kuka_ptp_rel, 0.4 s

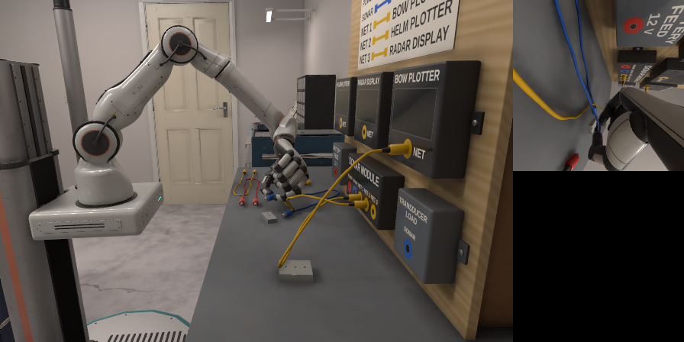R joints -14 37 97 156 -102 -77, 531 -93 887, -62 -51 -59, 63 -78 1, 1, tips 24 49 154, 26 81 156, 9 62 97, -14 57 87, -30 57 78. Torso joints 456. Base. Camera 448 -959 1175, 5 97 -23, 100 -5 -1

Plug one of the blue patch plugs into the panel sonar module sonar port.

PTP_REL {A1 -0.39, A2 -11.42, A3 12.67, A4 -19.28, A5 15.43, A6 -7.35}
GRIP(0.0)
SET_thumb({thumb_x 0.9, thumb_y 7.0, thumb_z -4.1})
SET_index({index_x 1.3, index_y -6.4, index_z -3.9})
SET_middle({middle_x 0.2, middle_y 0.5, middle_z -6.3})
SET_ring({ring_x -0.4, ring_y 1.2, ring_z -3.7})
SET_little({little_x -0.7, little_y 1.7, little_z -4.8})
